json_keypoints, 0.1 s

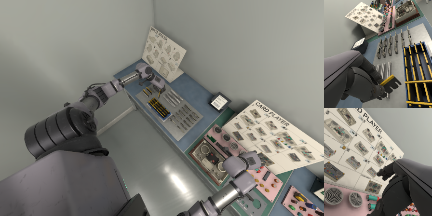R 619 -189 138, 34 -19 -92, 88 -27 39, 96, tips 15 -12 123, 26 105 124, 5 106 125, -16 106 122, -40 102 103. L 445 470 122, 5 -4 -100, -62 78 -6, 0, tips 15 -41 124, 21 -54 125, 5 -53 124, -12 -42 57, -28 -39 52. Base. Camera 193 51 869, 23 36 -90, 84 -55 0
{"right": {"points": [578.0, -166.5, 248.8, 568.0, -173.8, 116.1, 670.4, -204.9, 160.8], "thumb": [15.0, -12.1, 123.1], "index": [25.9, 105.4, 124.4], "middle": [5.0, 106.3, 125.3], "ring": [-16.1, 106.2, 121.7], "little": [-39.7, 102.0, 103.2]}, "left": {"points": [439.1, 474.5, 241.8, 438.7, 477.8, 121.4, 451.2, 462.2, 122.6], "thumb": [14.7, -41.0, 123.8], "index": [21.0, -54.0, 125.3], "middle": [5.0, -53.2, 124.3], "ring": [-11.7, -42.1, 56.6], "little": [-27.5, -39.2, 51.8]}, "base": [0.0, 0.0, 0.000]}

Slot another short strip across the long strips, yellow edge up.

{"right": {"points": [578.1, -166.8, 248.8, 568.0, -174.1, 116.1, 670.5, -205.1, 160.8]}, "left": {"points": [444.1, 437.1, 245.9, 444.8, 440.6, 125.5, 451.6, 421.7, 126.7], "thumb": [17.5, -60.1, 115.5], "index": [20.0, -42.1, 120.4], "middle": [5.0, -45.8, 120.4], "ring": [-11.7, -42.9, 55.7], "little": [-27.5, -40.0, 50.9]}, "base": [0.1, 0.2, 0.000]}
